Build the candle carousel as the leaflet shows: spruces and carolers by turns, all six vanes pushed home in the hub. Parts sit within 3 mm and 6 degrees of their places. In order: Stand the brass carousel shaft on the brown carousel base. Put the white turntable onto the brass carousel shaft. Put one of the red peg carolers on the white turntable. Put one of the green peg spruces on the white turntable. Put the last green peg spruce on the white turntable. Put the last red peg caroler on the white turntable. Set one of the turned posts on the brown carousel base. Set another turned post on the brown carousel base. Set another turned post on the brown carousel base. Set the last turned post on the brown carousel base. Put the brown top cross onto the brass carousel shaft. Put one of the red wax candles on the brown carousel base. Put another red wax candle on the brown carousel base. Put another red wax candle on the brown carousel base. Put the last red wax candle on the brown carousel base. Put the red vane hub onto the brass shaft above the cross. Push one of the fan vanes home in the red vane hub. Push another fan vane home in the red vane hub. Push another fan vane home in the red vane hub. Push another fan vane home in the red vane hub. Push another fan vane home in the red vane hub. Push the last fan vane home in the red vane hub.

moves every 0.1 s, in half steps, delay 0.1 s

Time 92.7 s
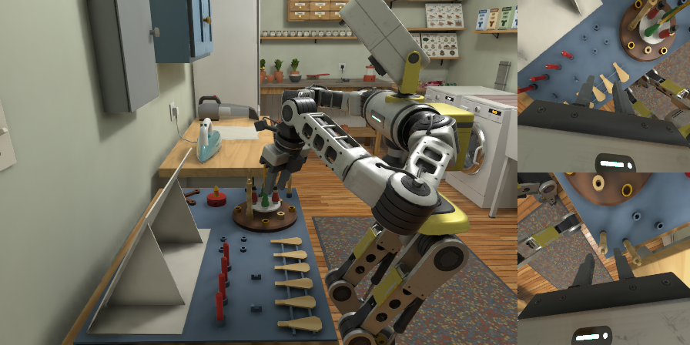C521 R527604551500600500403500525035e555558616 L508589451477594526576500565033e559566383

R504544501
R504556501
R502554501
R500548500
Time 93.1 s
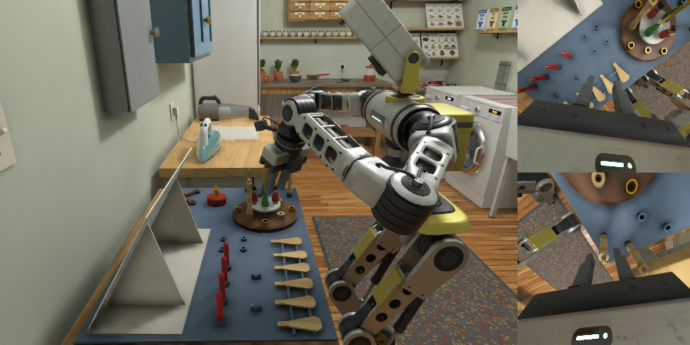C521 R527615551500600501403500525035e556562617 L508589451477594526576500565033e559566383

R500538500
R500522500
hold
hold
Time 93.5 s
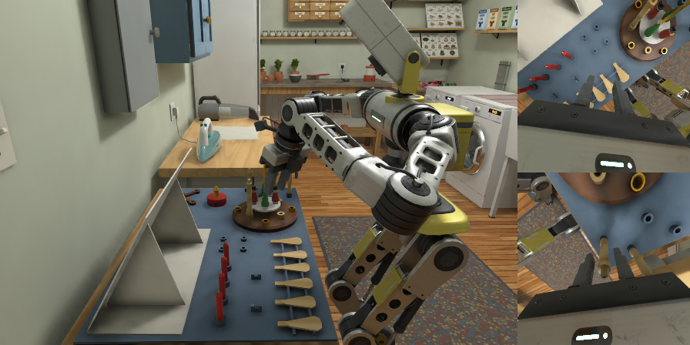C521 R527620551500600500403500525035e556564617 L508589451477594526576500565033e559566383

hold
R500498500500500500464
hold
hold
hold
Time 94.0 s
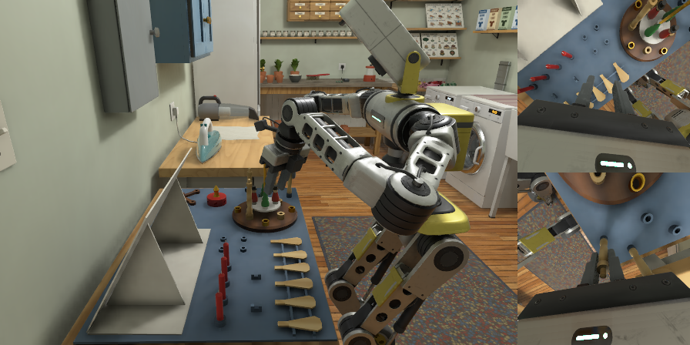C521 R527620551500600500403500525016e556564617 L508589451477594526576500565033e559566383

R500488500
R500468500
R501456485
R505456463500496500500e467482479
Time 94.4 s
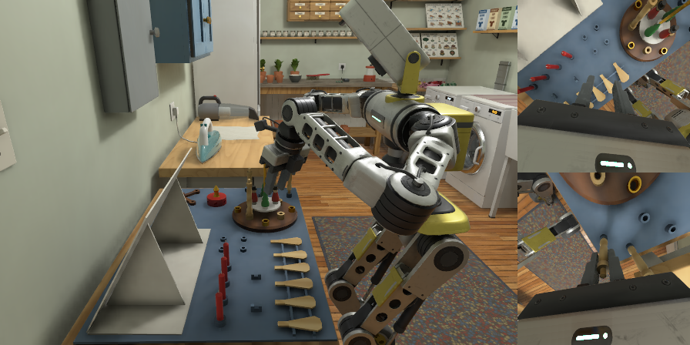C521 R527614550500600500403500525016e555562616 L508589451477594526576500565033e559566383

R508464434500492500500e443486457
R513474409500488500500e425490438
R512480394500486500500 Le501498498
R512484389500486500500
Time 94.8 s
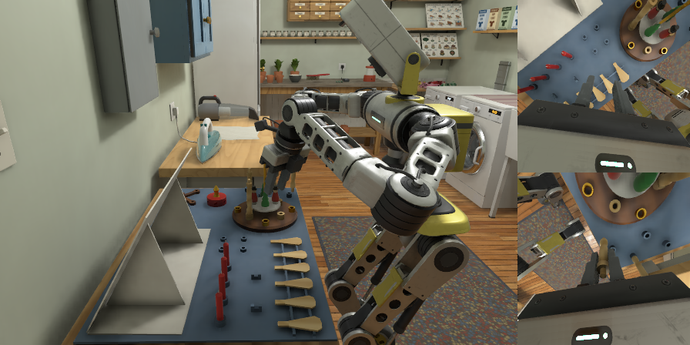C521 R530608532500600501401500517016e541560603 L508590451477594526576500565033e559566383

R501486389498486499500
R485492392498484499500
R462498402500484500500
R441504418500484500500
